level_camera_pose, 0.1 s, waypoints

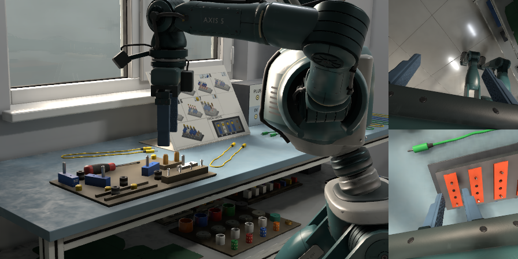R 409 403 2116, -1 100 0, 69 0 72, 32. L -45 216 1001, 0 100 0, 8 0 100, 110. Base. Camera 475, 0 21 98, 100 -1 0
R602601779499600500569500572032 L489554500500600500508500600110 B500500500

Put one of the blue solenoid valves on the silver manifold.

R590594767500600500569500573032
